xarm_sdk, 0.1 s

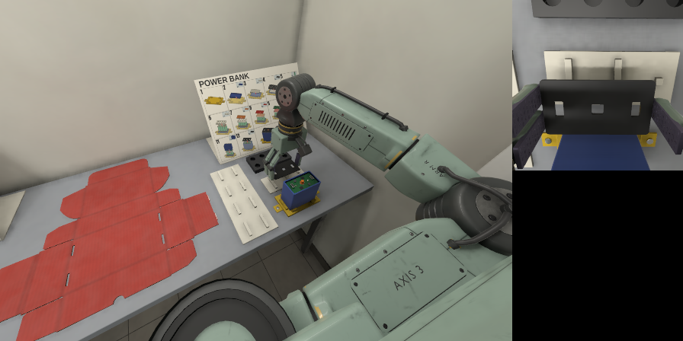R 584 -273 71, 0 0 -100, 9 -100 0, 97. Base. Head -22 46. Camera 231 -31 490, 64 -26 -72, -38 -93 0
arm.set_servo_cartesian([584.2, -272.8, 70.7, 179.8, -0.2, 5.2])
arm.set_gripper_position(685)
base.move(0.0, 0.0, 0.0)
head.move(-22.3, 45.8)

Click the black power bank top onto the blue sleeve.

arm.set_servo_cartesian([566.9, -275.5, 104.7, 179.9, -0.1, 5.2])
arm.set_gripper_position(644)
base.move(-0.1, -0.1, 0.0)
head.move(-22.2, 45.8)
